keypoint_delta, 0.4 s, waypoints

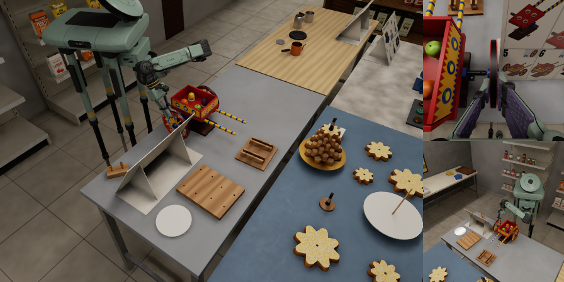R -213 970 1187, 41 87 -28, -57 1 -82, 11. Base. Camera 1140, 0 70 71, 100 0 0

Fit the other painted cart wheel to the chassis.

R506500507493500488505500506 B500500500
